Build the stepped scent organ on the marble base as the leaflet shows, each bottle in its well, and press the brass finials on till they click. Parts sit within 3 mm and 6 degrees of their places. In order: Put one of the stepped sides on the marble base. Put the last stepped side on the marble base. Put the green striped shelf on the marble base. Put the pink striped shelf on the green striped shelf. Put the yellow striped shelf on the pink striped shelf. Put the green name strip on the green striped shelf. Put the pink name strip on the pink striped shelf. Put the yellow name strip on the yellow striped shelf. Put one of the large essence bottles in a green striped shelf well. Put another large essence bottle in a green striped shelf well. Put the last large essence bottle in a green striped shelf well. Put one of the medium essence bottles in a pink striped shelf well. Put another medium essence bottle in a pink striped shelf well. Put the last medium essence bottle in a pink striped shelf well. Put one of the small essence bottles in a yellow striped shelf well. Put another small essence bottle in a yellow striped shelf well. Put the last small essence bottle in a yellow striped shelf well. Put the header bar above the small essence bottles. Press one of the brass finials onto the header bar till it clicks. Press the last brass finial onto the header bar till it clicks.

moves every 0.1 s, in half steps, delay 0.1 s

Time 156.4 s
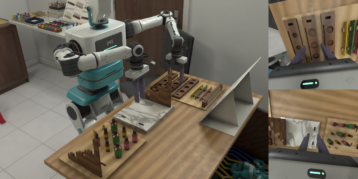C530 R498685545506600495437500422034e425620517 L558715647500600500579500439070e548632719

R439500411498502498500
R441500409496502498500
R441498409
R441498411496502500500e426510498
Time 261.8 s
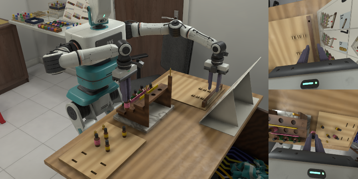C530 R483677539500600499440500420015e412615515 L609710608500600500579500439036e557631661

R534502560
R549508568
R558510577e581486533
R560510581e580486539
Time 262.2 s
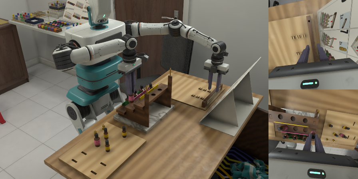C530 R490677553500600500440500420015e424613519 L609710608500600501579500439036e557631661

R556508577e574492540
R545512563e561500535
R535516548e543502527
R521518528
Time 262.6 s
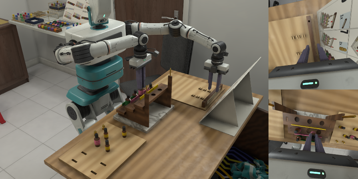C530 R502679570499600500440499420015e441611527 L609710608500600500579500439036e557631661

R507518511
R502510502
hold
hold
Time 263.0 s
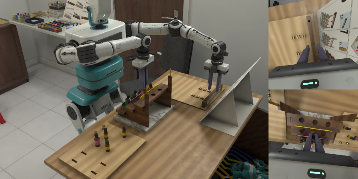C530 R505683574500600500440500420015e445612529 L609710608500600500579500439036e557631661

hold
hold
R500508498
R500514498
R500514500
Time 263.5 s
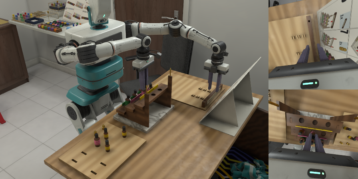C530 R505684573500600500440500420015e445613529 L609710608500600500579500439036e557631661

R500510500
R500514502
R500516500
R500510500
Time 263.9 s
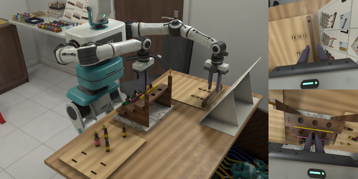C530 R505687574500600500440500420015e445614529 L609710608500600500579500439036e557631661

R500504500
hold
hold
R500502500500500500515
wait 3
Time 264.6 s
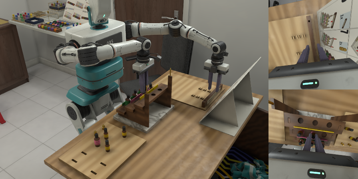C530 R505688573500600500440500420015e445615529 L609710608500600500579500439036e557631661

hold
hold
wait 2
R498480498502500500505
R495462493
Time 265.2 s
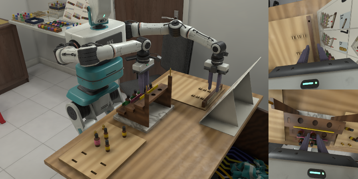C530 R505688573500600500440500420030e445615529 L609710608500600500579500439036e557631661

R482466478
R464480458
R449498436
R438510423e420508457
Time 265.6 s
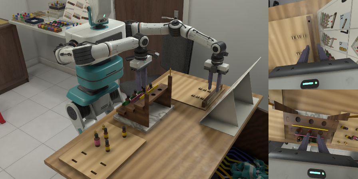C530 R501681568500600501440501420035e439613525 L609710608500600500579500439036e557631661

R432518418
R432522418
R432524418
R432524418498500502500
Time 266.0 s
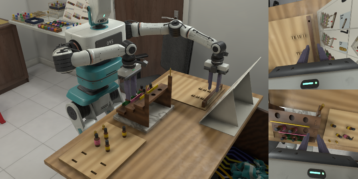C530 R486685551501600501440501420035e419617516 L609710608500600500579500439036e557631661

R432522418e411522486
R432522418e412518494
R434522418
R434522418
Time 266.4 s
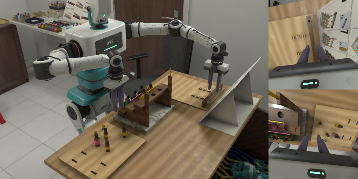C530 R471690533501600500440501420035e398622513 L609710608500600500579500439036e557631661

R432524418
R434522420
R443520429
R454518443
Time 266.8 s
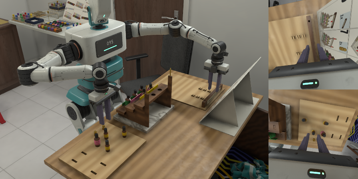C530 R456695515501600501440501420035e380629515 L609710608500600500579500439036e557631661

R466522458
R479524472
R489514487
R496504498
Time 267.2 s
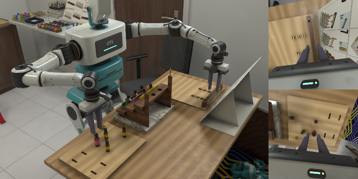C530 R448700505500600500440501420035e373632517 L609710608500600500579500439036e557631661

hold
hold
hold
R500516500
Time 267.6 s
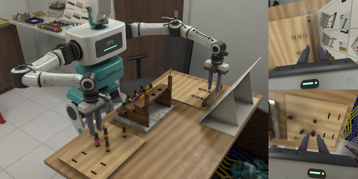C530 R447700505500600500440500420035e373632517 L609710608500600500579500439036e557631661

R500532502
R500534502e500500500
R500528500
R500514500
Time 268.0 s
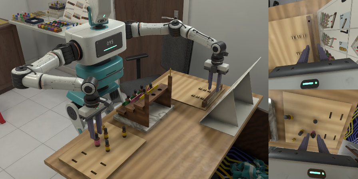C530 R447706505500600500440500420035e373633517 L609710608500600500579500439036e557631661

hold
R500500500
R500500500500500500465
hold
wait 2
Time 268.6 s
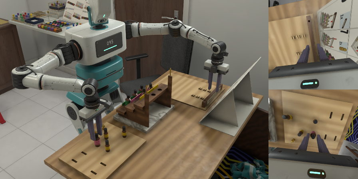C530 R447708505500600500440500420035e373633517 L609710608500600500579500439036e557631661

hold
hold
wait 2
R504478504
R509452511
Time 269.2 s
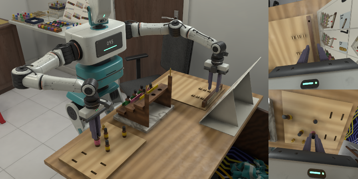C530 R447708505500600500440500420015e373633517 L609710608500600500579500439036e557631661

R520430522
R532420538
R548432556
R559454571e560464488
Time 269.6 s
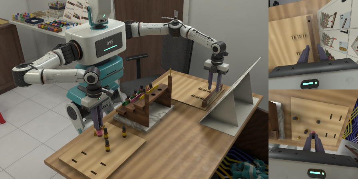C530 R452694510500600500440500420015e377629516 L609710608500600500579500439036e557631661

R566470578
R568476580
R568480580
R568480580
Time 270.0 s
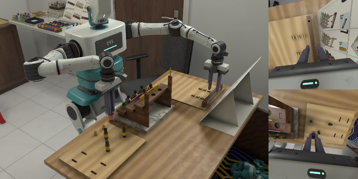C530 R466685526499600499440499420015e392622514 L609710608500600501579500439036e557631661

R570478582e587470510
R570478582e589466518
R568480580e588472524
R566486578e588480528
